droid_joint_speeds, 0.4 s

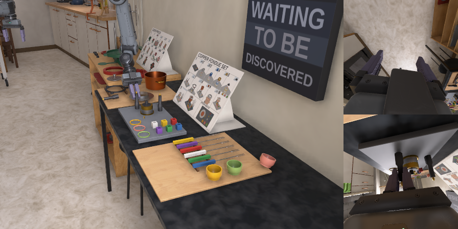R joints 39 52 -120 63 -57 -24 -111, 96 -623 85, -46 -56 -69, 77 -64 0, 15. L joints -38 -7 14 134 35 -96 -20, 181 349 261, 0 0 -100, 50 -87 0, 94. Torso joints 648. Base. Camera -1086 -1457 633, 80 43 -41, 47 -88 1

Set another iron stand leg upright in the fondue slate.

[0.01, 0.06, 0.00, 0.06, 0.07, 0.00, -0.03, 0.69, 0.00, 0.00, 0.00, 0.00, 0.00, 0.00, 0.00, 0.00, 0.000, 0.000, 0.000, 0.000]
